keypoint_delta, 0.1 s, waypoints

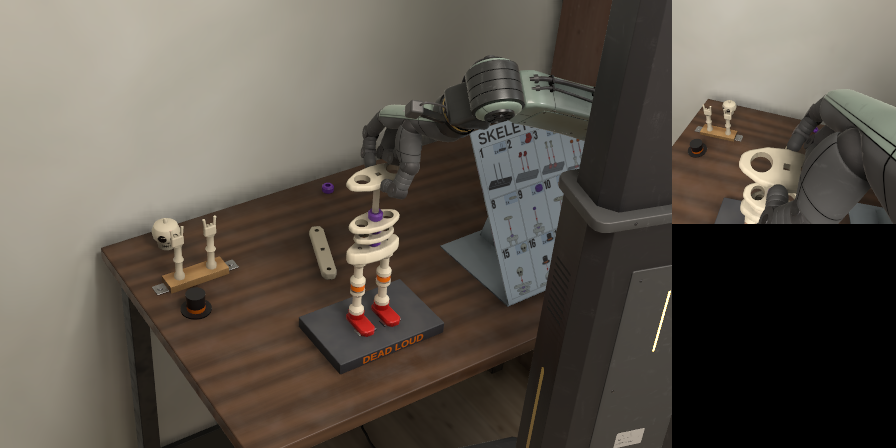R 91 926 1361, -36 92 -13, -36 -1 93, 27, tips 22 24 129, 22 88 130, 8 53 79, -13 51 70. Base. Camera 1216, 2 60 80, 100 -3 0

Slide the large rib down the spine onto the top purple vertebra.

R500506501495500512505500484t500503498i501497499m500500500r500499500 B500500500
